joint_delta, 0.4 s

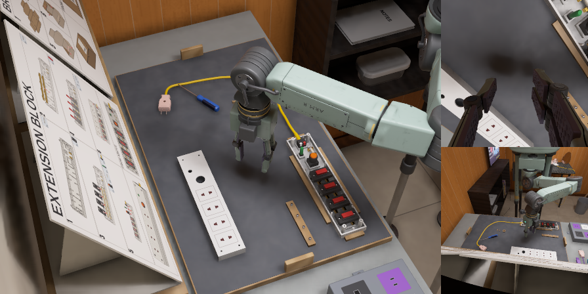R joints -63 103 83 108 74 93 81, 686 58 93, -1 0 -100, -80 61 1, 48. Torso joints 606. Base. Camera 972 861 1124, -17 -63 -76, -96 28 -2

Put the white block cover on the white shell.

R580511555312511490309529 B500500500
